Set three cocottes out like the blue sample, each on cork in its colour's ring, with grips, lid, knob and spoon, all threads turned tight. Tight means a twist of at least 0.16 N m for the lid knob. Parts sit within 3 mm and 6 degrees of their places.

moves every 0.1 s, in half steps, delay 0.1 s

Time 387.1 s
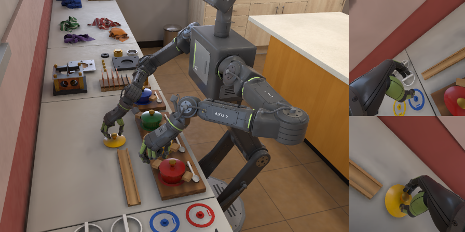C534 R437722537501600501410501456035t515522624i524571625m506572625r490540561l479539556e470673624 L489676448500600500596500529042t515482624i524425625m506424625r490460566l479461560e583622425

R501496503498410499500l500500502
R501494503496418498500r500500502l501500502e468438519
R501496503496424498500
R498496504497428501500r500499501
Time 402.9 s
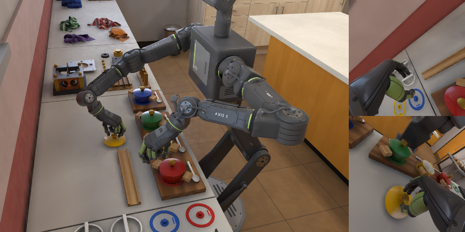C534 R437721538499600500600501499034t514522624i524571625m506571625r490540566l479539559e457652589 L489676448500600500596500529042t515482624i524425625m506424625r490460566l479461560e584622425

hold
hold
R502498501t501511500i500490500m500489500
Rt501512500i500489500
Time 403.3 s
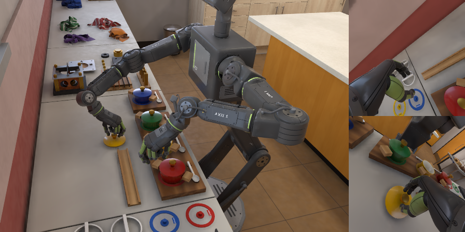C534 R437721538500600500600500499033t514522624i524571625m506571625r490540566l479539559e457652589 L489676448500600500596500530042t515482624i524425625m506424625r490460566l479461560e584622425

R500498500t500503500i500499500m500499500
Rt501508498i499499499m500498498r500500499l500501499
R501502503t501516495i499495498m500493496r500500497l500500497
R501504503t501518494i499491497m500491496l501500497
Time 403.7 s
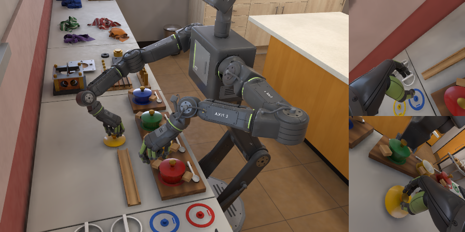C534 R437721538500600500600500499023t515528625i524566625m506566626r490540565l479539559e458652588 L489676448500600500596500530042t515482624i524425625m506424625r490460566l479461560e584622425

R503504503500508500500r500500497l501500497
R503506503500522500500t501518494i499490497m499490496r500500497
R503504503500542500500m499490497l500500498
R504504502500568500500r500501497l500500498
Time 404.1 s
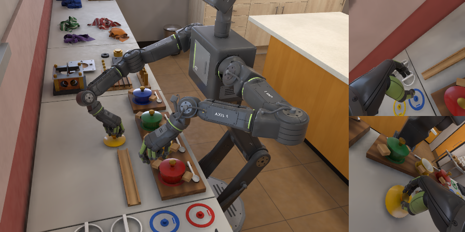C534 R437721538499600500599501487020t515530624i524565625m506564624r490540561l479539555e457653593 L489676448500600500596500530042t515482624i524425625m506424625r490460566l479461560e584622425

R504506502500586500500
R503506503500592500500r500501497l500501498
R504504502500594500500
R504504502500594500500
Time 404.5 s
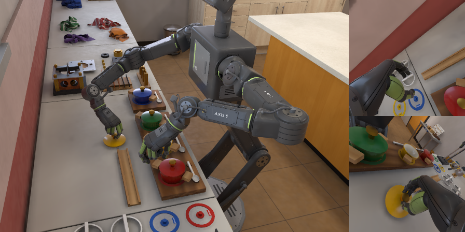C534 R437721538499600501578501438019t514530624i524564625m506564625r490541558l479540553e457657608 L489676448500600500596500529042t515482624i524425625m506424625r490460566l479461560e584622425

R504506502500594500500t503519494i498492498m500492497r500501499l500501499
R503506503500594500500
R503506503500594500500
R504506502500592500500
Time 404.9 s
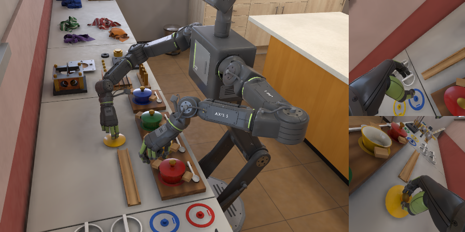C534 R437721538500600501511501401020t514530624i524564625m506564625r490542557l478541552e461657629 L489676448500600500596500530042t515482624i524425625m506424625r490460566l479461560e584622425

R505506502500592500500
R505506502500594500500
R504504502500594500500
R504504502501594503500
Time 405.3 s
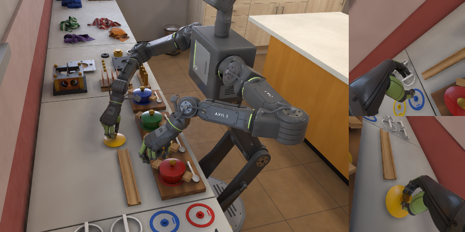C534 R437721538501600501445501416019t514530624i524564625m506564625r490542557l478541552e466664631 L489676448500600500596500530042t515482624i524425625m506424625r490460566l479461560e583622425

R504506502501594503500
R504506502500594500500
R502504501500594500500
R502504501502594501500
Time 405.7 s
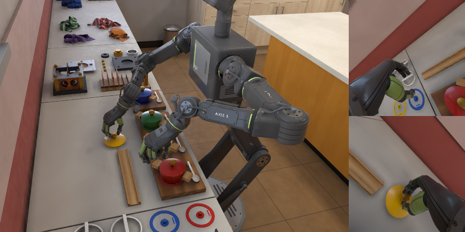C534 R437721538501600499404501470019t513530624i524564625m506564625r490542557l478541552e470675620 L489676448500600500596500530042t515482624i524425625m506424625r490460566l479461560e583622425

R504506502502588501500
R504504502502556501500t505519494r500501499l500501499
hold
hold
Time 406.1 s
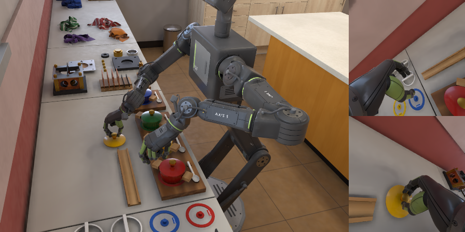C534 R437721537500600499402500519019t513530624i524564625m506564625r490542556l478541551e473680609 L489676448500600500596500530042t515482624i524425625m506424625r490460566l479461560e583622425

R501500503t504514496i499493498m500493498
Rt501505499i500498499m500498499
Rt499499500i500501500m500501500
R504502502500494500500t499497500i500503500m500503500
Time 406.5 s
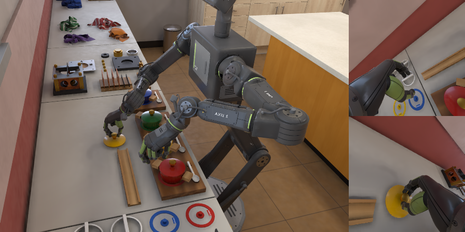C534 R437721537500600500402500521022t514528624i524565625m506565625r490543556l478542551e473680608 L489676448500600500596500529042t515482624i524425625m506424625r490460566l479461560e583622425

R503502503500462500500t500495500i500505500m500505500
R501500503500426500500t500496500
R500496504500408500500i500502500r500500501l500499501e480462581
R501496503498404499500t501498500m500501500r500499502l501498503
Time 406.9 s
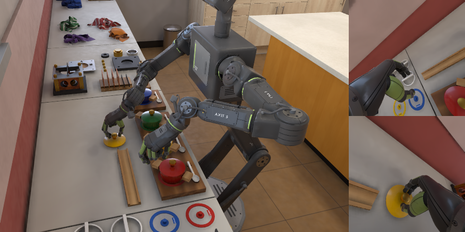C534 R437722537500600501401500483031t513524624i524570625m506570625r490543556l478542551e472678616 L489676448500600500596500530042t515482624i524425625m506424625r490460566l479461560e583622425

R503498503498404499500i499501500m500501500r500498506l501497504
R501498503498404499500r500499504l501499505
R499496502498412499500t501499500r500497504l500499503e475442537
R501496503496416498500r500498503l500500502e468434519
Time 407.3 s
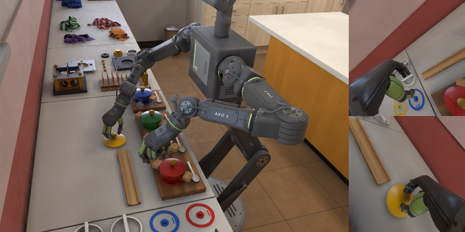C534 R438722537500600502437501423033t514523624i523571625m506571625r490541561l479539556e468668630 L489676448500600500596500530042t515482624i524425625m506424625r490460566l479461560e584622425

R501496503498422499500r500499503l500500502
R497496503498428499500
R499496502498428499500r500500502l501500502
R499496502498426499500r500501502
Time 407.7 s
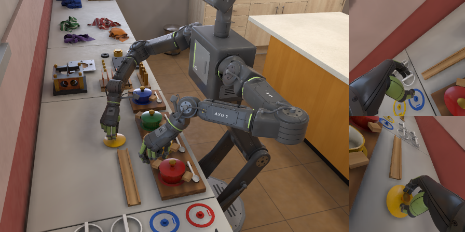C534 R437722538500600501489501401034t515522624i523571625m506571625r490540564l478539558e462657631 L489676448500600500596500530042t515482624i524425625m506424625r490460566l479461560e584622425

R501496503498422499500
R502496501498416499500
R502496501498410499500
R502496501498406499500
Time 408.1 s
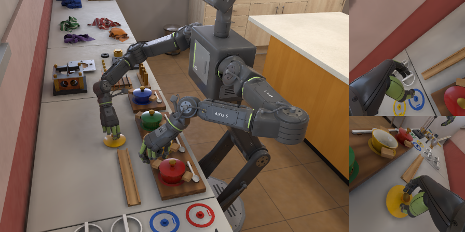C534 R437722538500600500555501416034t515522624i523571625m506571625r490540566l479539559e458657618 L489676448500600500596500530042t515482624i524425625m506424625r490460566l479461560e584622425

R502496501500404500500
R502496501500404500500
R501498503499404502500e495476388
R500498504499420502500
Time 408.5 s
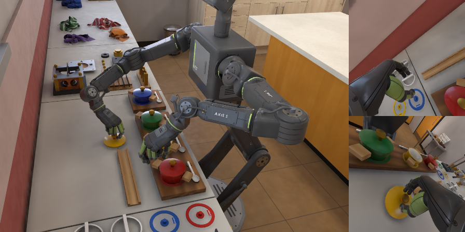C534 R438721537500600499594500465034t515522624i523571625m506571625r490540566l479539559e457656602 L489676448500600500596500530042t515482624i524425625m506424625r490460566l479461560e584622425

R498496504500448500500
R500498504502474501500
hold
hold
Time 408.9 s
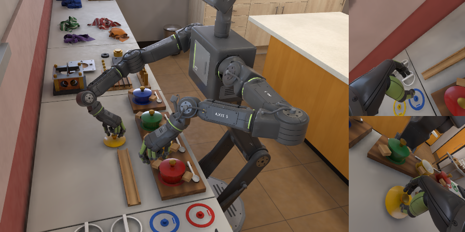C534 R437721538500600500600500498034t515522624i523571625m506571625r490540566l479539559e458652588 L489676448500600500596500530042t515482624i524425625m506424625r490460566l479461560e584622425

hold
hold
hold
Rt500505500i500496500m500495500
R502498501t500511500i500490500m500489500
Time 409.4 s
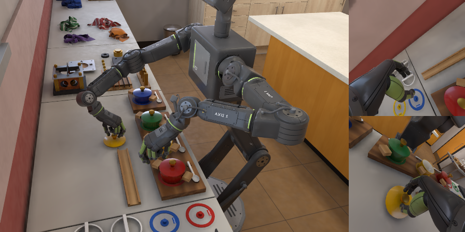C534 R437721537500600500600500498033t515522624i523571625m506571625r490540566l479539559e458652588 L489676448500600500596500530042t515482624i524425625m506424625r490460566l479461560e584622425

R501496498
Rt500501500i500502500m500501500
Rt501508497i499500499m500498497r500500498l500500499
R501502503t502516495i499496498m500494496r500500497l500500497
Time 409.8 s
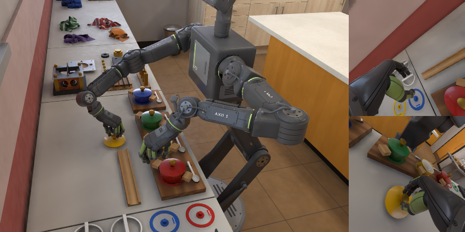C534 R437721537500600500600500498023t515528624i523566625m506566625r490540566l479539559e458652588 L489676448500600500596500530042t515482624i524425625m506424625r490460566l479461560e584622425

R501504503500502500500t502517495i499493498m500492497
R503504503500514500500t501517495i499491498m500490497r500500497l501500497
R503506503500532500500r500500497
R503506503500560500500l501501498
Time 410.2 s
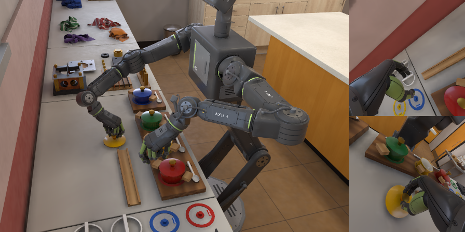C534 R437721537500600500599500486020t515529624i523565625m506565625r491540562l479539555e458653591 L489676448500600500596500530042t515482624i524425625m506424625r490460566l479461560e584622425

R503506503500582500500i499493498r500500497l500500498
R503506503500592500500
R503504503500594500500r499500497l500500498
R503504503500594500500
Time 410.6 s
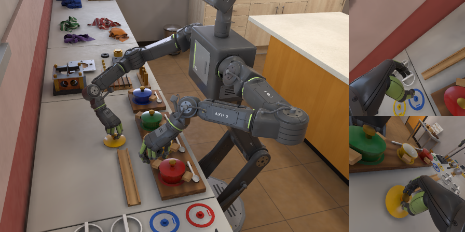C534 R437721537499600501577501436020t515529624i523564625m506565625r491540559l479539553e457657606 L489676448500600500596500530042t515482624i524425625m506424625r490460566l479461560e583622425

R503506503500592500500
R503506503500594500500r500501499l500501499
R503506503500594500500
R502506505500594500500
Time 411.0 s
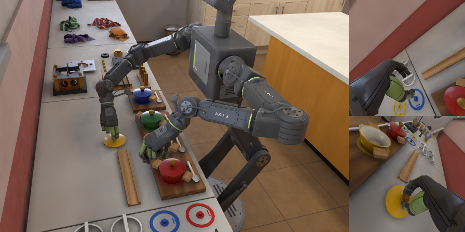C534 R437721537500600501510501400020t515529624i523564624m506565625r490541557l478541552e461658628 L489676448500600500596500530042t515482624i524425625m506424625r490460566l479461560e584622425

R503506503500592500500r500501499l500501499
R505506504500592500500
R503506503502594501500
R503506503502596501500r500502499
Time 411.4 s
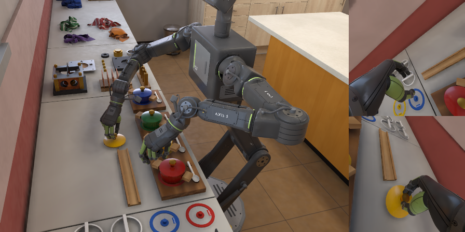C534 R437721537500600501445501417020t514529624i523564624m506565625r490541556l478542551e465664631 L489676448500600500596500530042t515482624i524425625m506424625r490460566l479461560e583622425

R502506505502596501500
R502506505502594501500
R502506505502594501500
R502506505502594501500
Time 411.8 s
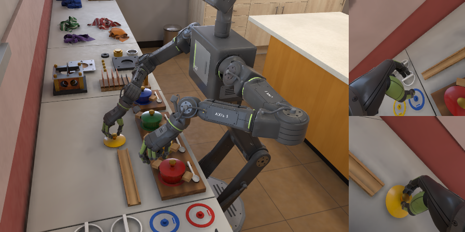C534 R437721537501600500404501472020t514529624i523564624m506565625r490543556l478542551e470675621 L489676448500600500596500530042t515482624i524425625m506424625r490460566l479461560e583622425

R502506505502594501500
R502506505502570501500t503518494
R502506505502532501500
hold
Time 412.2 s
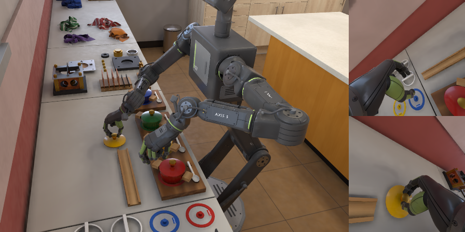C534 R437721537500600500402500520020t514529624i523564624m506565625r490543556l478542551e474681608 L489676448500600500596500530042t515482624i524425625m506424625r490460566l479461560e583623425

hold
R501498503500500500500t503517495m499492497
R501500503t501508498i500497499m500496499
R502502505501502498500t499500500i500501500m501500500
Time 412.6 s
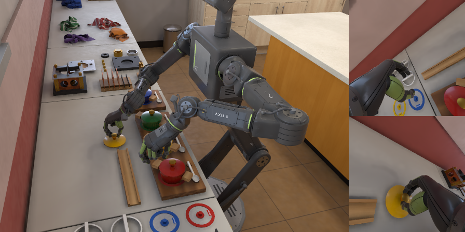C534 R437721537500600500402500520021t515529624i523564624m506565625r490543556l478542551e474681608 L489676448500600500596500529042t515482624i524425625m506424625r490460566l479461560e583623425

Rt500498500i500502500m501502500
R502502505500494500500t500496500i500504500m500504500
R502500505500460500500
R503498503500424500500m500503500
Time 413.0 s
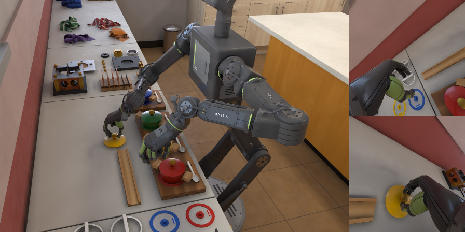C534 R437722537500600501400500508029t515525624i524568624m506569625r490543556l478542551e474680611 L489676448500600500596500530042t515482624i524425625m506424625r490460566l479461560e583622425

R501498503498408499500t500498500m500502500r500499502l500499501e480462581
R501498503498404499500i500502500r500498506l501498505
R501496503498404499500i500502501r500498504l500499504
R502496501498406499500r500498506l501499506
